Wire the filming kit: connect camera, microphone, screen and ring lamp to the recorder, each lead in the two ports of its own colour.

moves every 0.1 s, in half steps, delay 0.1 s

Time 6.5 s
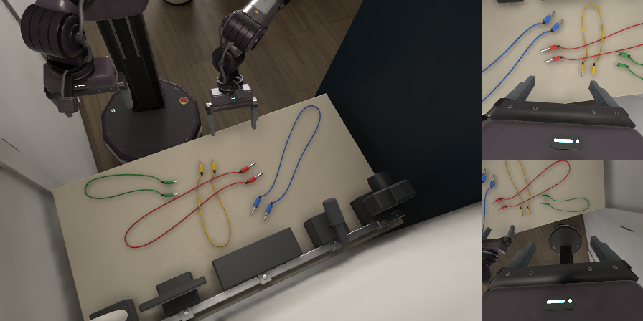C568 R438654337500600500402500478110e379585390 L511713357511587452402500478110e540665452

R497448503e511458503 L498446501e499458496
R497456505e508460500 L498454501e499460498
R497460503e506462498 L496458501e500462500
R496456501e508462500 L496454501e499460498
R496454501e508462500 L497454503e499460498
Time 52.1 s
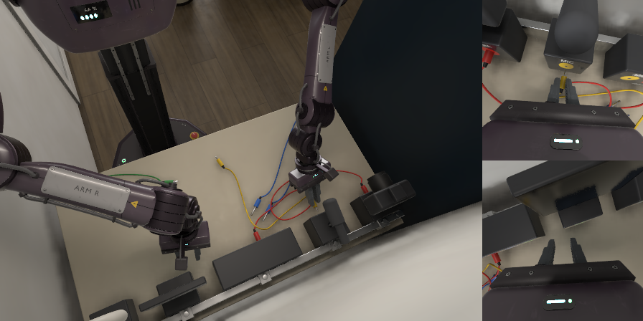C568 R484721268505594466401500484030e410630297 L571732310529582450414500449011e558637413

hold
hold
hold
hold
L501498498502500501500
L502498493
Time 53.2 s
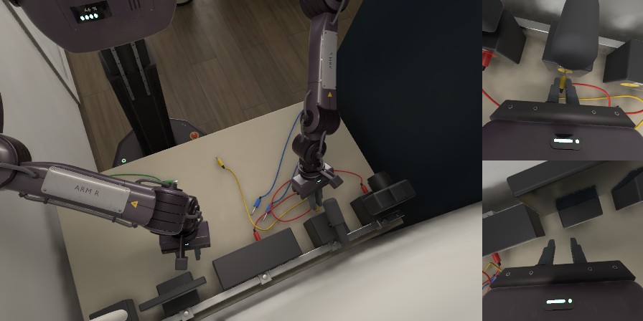C568 R484721268505594466401500484030e410630297 L573732307528584453415500448011e558639409

hold
L505496488
L509494479
L511492474
L514490469
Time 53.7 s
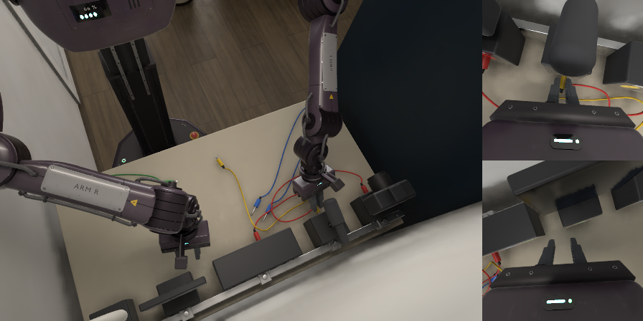C568 R484721269505594466401500484030e410630297 L573732306528585455415500448011e557640407

L516490468
hold
hold
hold
L506496486
L504498493
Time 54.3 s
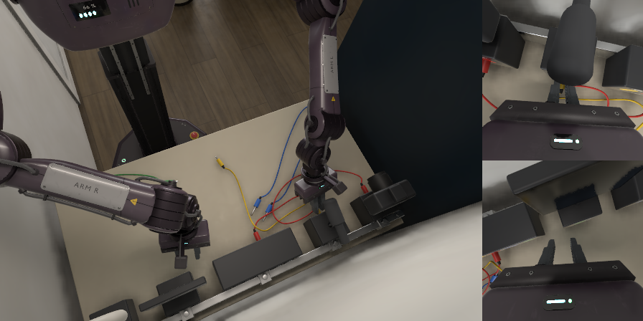C568 R484721269505594466401500484030e410630297 L574732304527585456414500448010e557640405

L501500498
L499500502
L499500502498500499500
hold
hold
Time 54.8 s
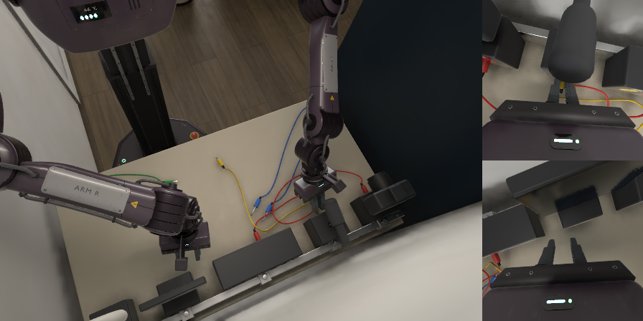C568 R484721268505594466401500484030e410630297 L574732304528584453415500448010e557640407

L497496503
hold
L497498503
hold
L497498503500500500520
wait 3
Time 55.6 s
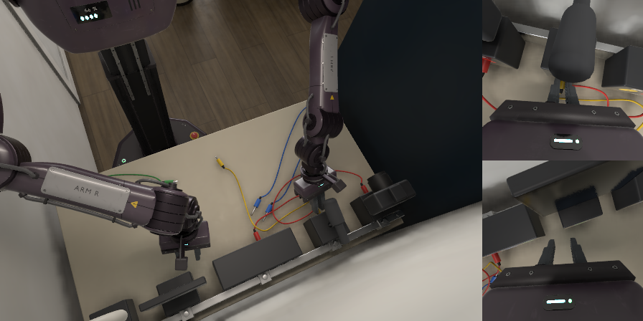C568 R484721268505594466401500484030e409630297 L574732304528584453415499448010e557640407

hold
hold
L495492505
L491484519
L483472536
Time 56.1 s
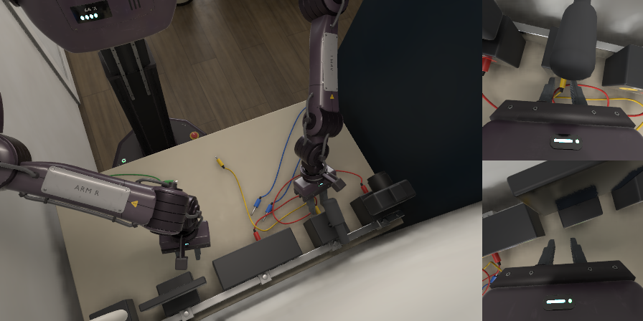C568 R484721268505594466401500484030e410630297 L573731305528584453415500448030e557639408

L473456553
L460450563
L440460567502502499500
L422476563502506501500
L412490556502508501500
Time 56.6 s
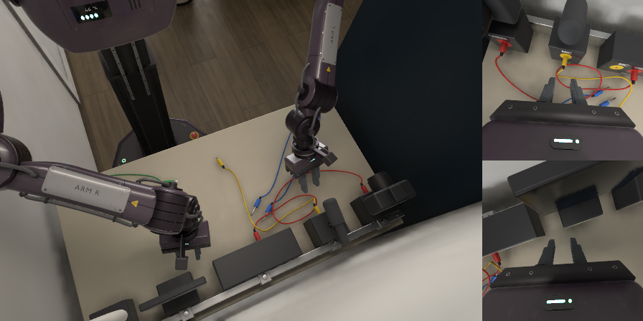C568 R484721268505594466401500484030e410630297 L564721320528584454414500448030e561630421

L406500551502508501500
L406502549502508501500
L406502549502508501500
L412500548502508501500
L421500545502506501500e499502502
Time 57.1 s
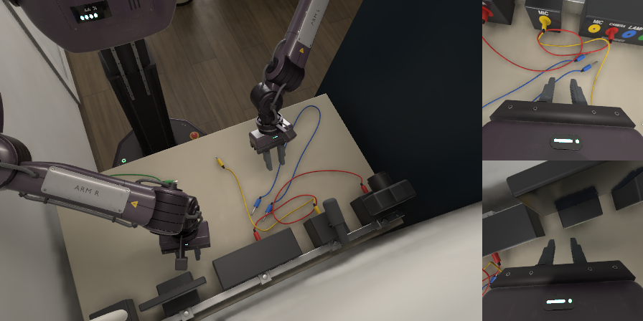C568 R484721268505594466401500484030e410630297 L539721334523586454411500455030e561626428

L441500533502506499500
L460500520502504499500
L480500510
L493500504
hold
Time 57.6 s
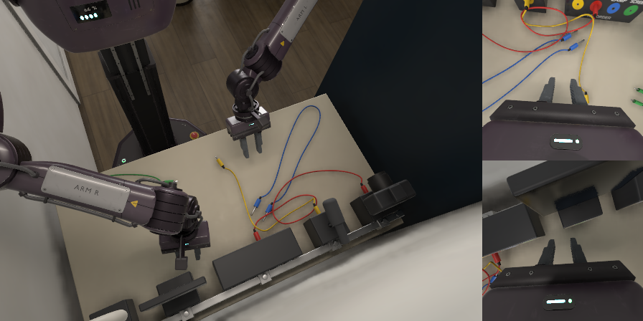C568 R484721268505594466401500484030e410630297 L525721342521587454409500459030e560627429

hold
B500502501
B498509506
B494519515
B490530524
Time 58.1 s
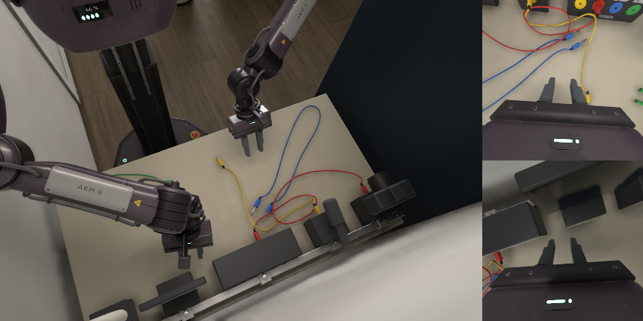C568 R487721270506594466402500483030e412630297 L527721344522587455409501458030e561627431

B487539531
B484546536
B482550539
B482550539
B484547537
